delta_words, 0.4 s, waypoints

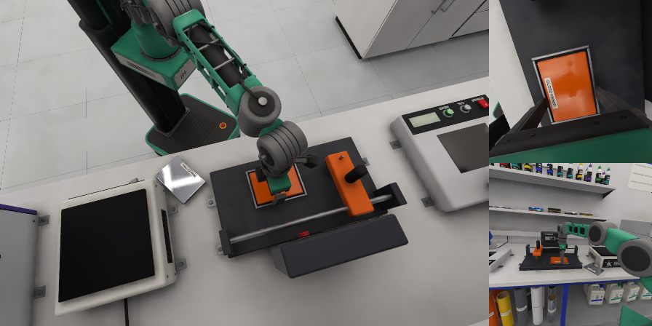R 63 648 184, 0 100 0, 27 0 -96, 110. Camera 696, -2 93 36, 100 2 0

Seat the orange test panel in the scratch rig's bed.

R left 5 up 20 away 1
